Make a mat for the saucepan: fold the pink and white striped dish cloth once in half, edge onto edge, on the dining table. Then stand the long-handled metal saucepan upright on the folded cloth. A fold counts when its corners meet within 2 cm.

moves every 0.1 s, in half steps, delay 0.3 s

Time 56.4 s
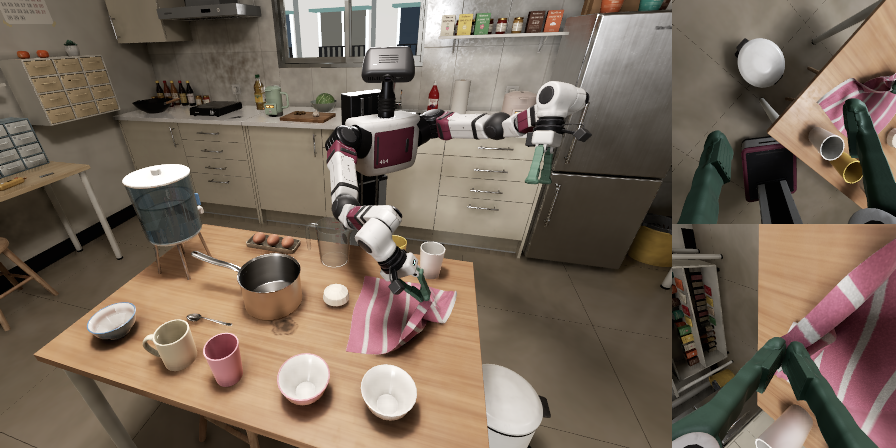C530 R553646408562578494429559539000e506615471 L635591452489594469428471437100e634569521

R426506521510494499500
R426506521508494501500
R426508518507494502500
R427512512505498503500
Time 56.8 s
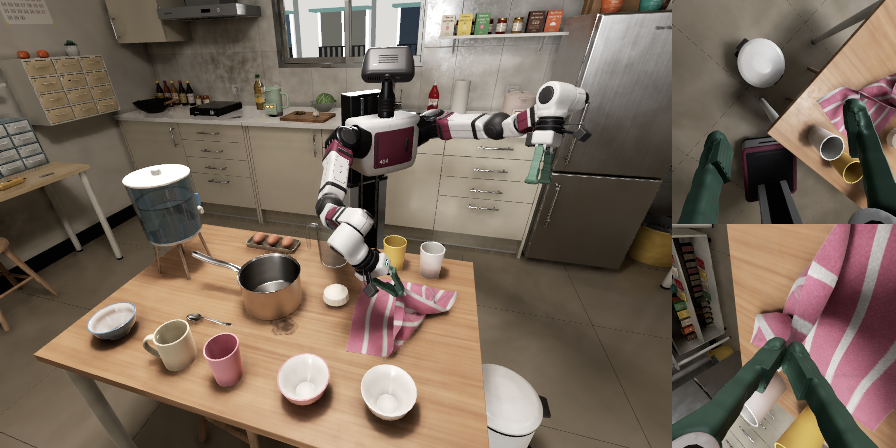C530 R537648414564577506428557538000e493614472 L635591452489594469428471437100e634569521

R426514502501504507500
R433520483494510508500
R441526464486516509500
R453528448479518510500
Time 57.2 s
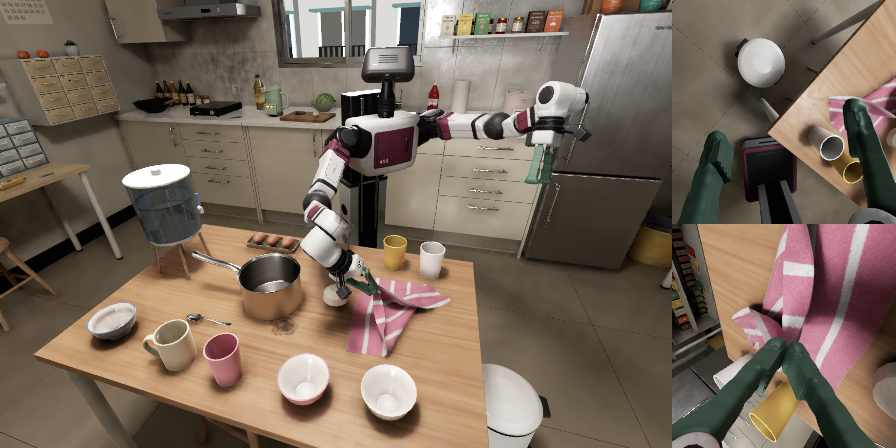C530 R521650417563577512426555539000e484612473 L635591452489594469428471437100e634569521

R461530436473520512500
R469530432470522515500
R472528432472520516500
R476522444475516513500
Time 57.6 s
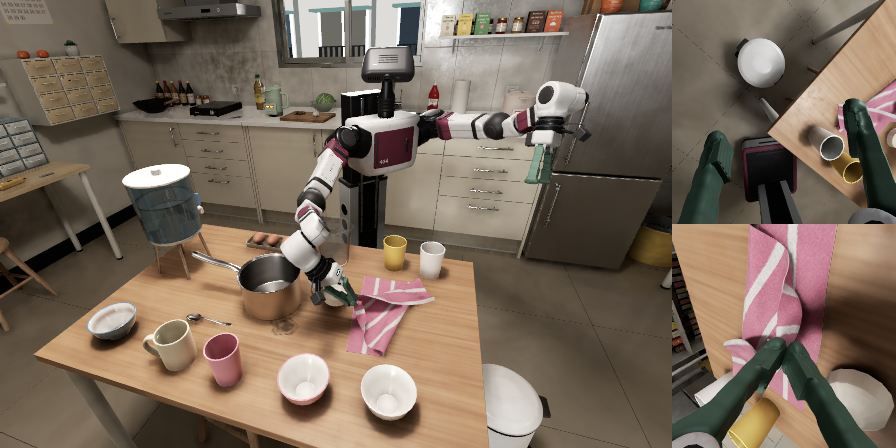C530 R508655411558581498427554542000e481611474 L635591452489594469428471437100e634569521

R484516459481512511500
R492508478490506506500
hold
hold
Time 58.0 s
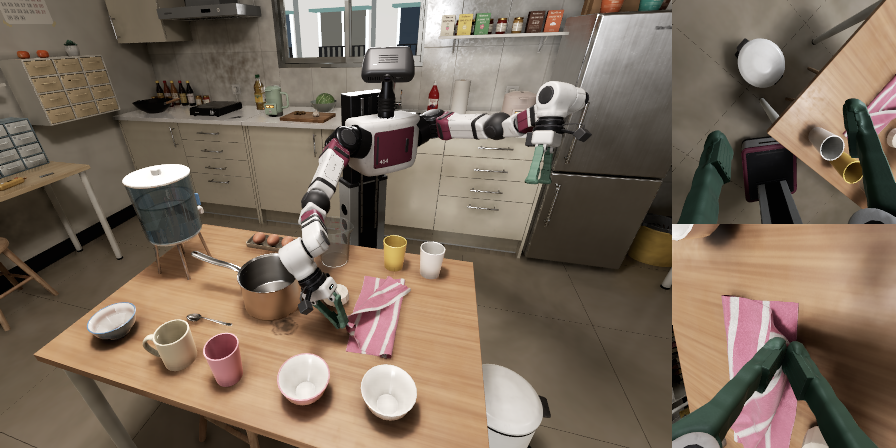C530 R502660398550584477427555541000e484611473 L635591452490594469428471437100e634569521

R500500500498500501500
hold
hold
hold
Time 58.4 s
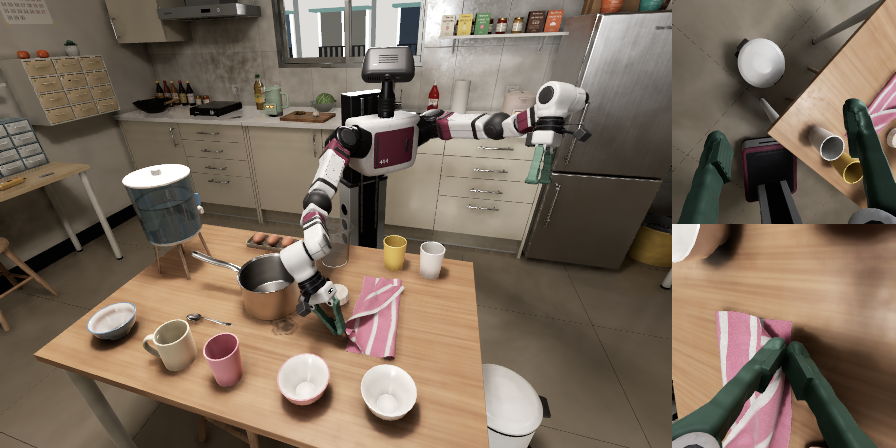C530 R500662394545584470427554541000e485611473 L635591452490594469428471437100e634569521

hold
R507480499503500500500
R517458499504500499500
R524438498507502499500
R530430498510502499500
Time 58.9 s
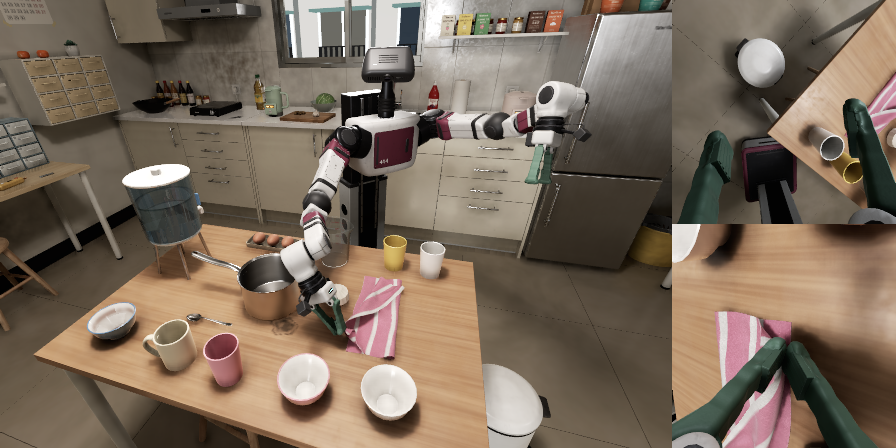C530 R500662394545584470426554541000e485612473 L635591452489594469428471437100e634569521

R539428493507502499500
R549432490
R562442487500504497500
R570452483497504497500
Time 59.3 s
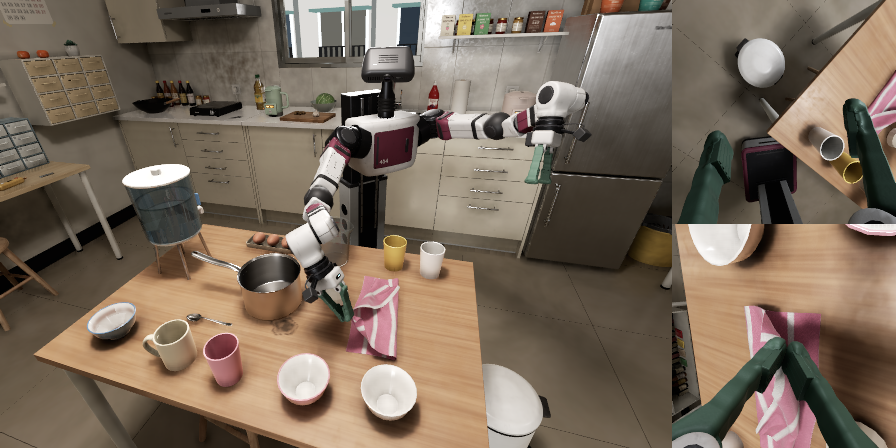C530 R506648394545585474427552544000e487607471 L635591452490594469428471437100e634569521

R574464482495504497500
R578474481493504495500
R581488481492504496500
R581500481492504496500
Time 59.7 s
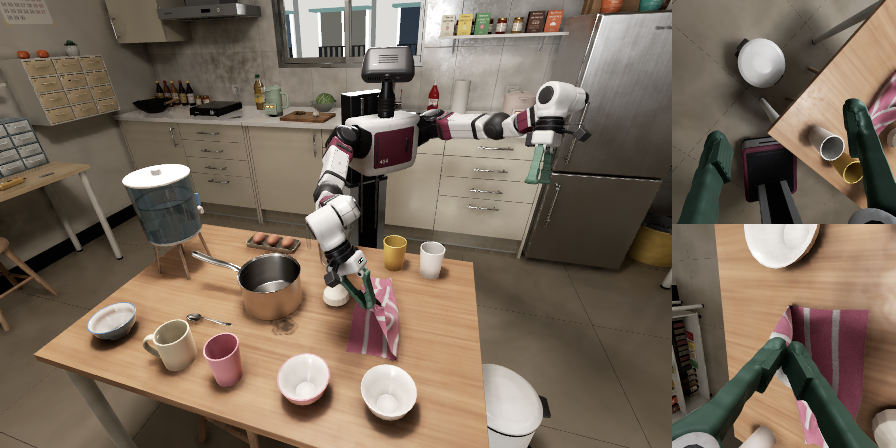C530 R520636390546584472429554546000e494603467 L635591452490594469428471437100e634569521

R578518481489506496500
R574530482489508496500
R568542484487508498500
R561544482486508499500
